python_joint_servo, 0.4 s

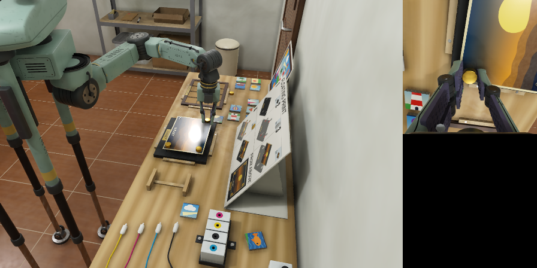R joints -63 94 83 111 -96 -96 47, 680 59 57, 0 0 -100, -99 11 1, 20. Torso joints 619. Base. Camera 562 -920 757, 7 78 -62, 100 -9 1
arm.servo_j([-1.102, 1.633, 1.442, 1.944, -1.679, -1.673, 0.824])
arm.gripper.move(0.020)
torso.move(0.619)
base.move(0.000, 0.000, 0.000)

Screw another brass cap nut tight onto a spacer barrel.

arm.servo_j([-1.105, 1.603, 1.418, 1.947, -1.659, -1.698, 1.795])
arm.gripper.move(0.010)
torso.move(0.618)
